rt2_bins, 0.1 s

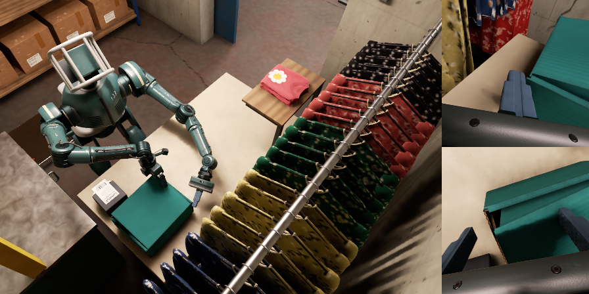R 521 -6 147, 20 2 -98, 97 12 20, 109. L 720 56 102, 46 -83 -31, -87 -49 0, 0. Base. Camera 1206 -268 1501, -39 37 -84, 66 75 3

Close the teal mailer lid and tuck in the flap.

0 128 128 127 128 130 128 1 128 128 128 128 128 128 255 128 128 128
